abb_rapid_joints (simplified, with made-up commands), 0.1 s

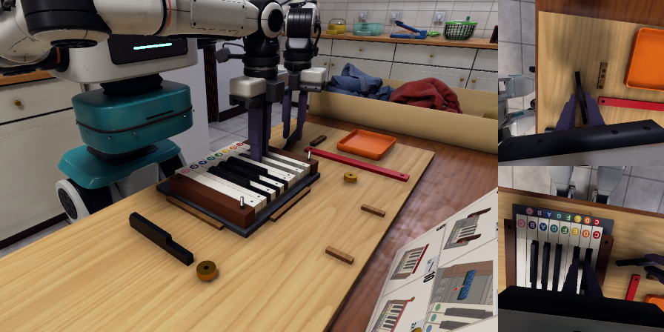R joints 103 7 -97 89 -77 85 -99, 418 35 863, 0 0 -100, 0 100 0, 12. L joints 102 53 -99 119 97 -87 -11, 394 212 848, 0 0 -100, 97 25 0, 22. Torso joints 255. Base. Camera 767 -443 1145, -55 70 -46, 79 62 0
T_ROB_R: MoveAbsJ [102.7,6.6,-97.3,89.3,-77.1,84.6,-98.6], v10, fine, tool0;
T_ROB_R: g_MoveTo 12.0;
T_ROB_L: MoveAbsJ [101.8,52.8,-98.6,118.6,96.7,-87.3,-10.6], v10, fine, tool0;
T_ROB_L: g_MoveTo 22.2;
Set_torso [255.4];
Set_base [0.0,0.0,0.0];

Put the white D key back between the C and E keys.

T_ROB_R: g_MoveTo 16.0;
T_ROB_L: g_MoveTo 8.2;
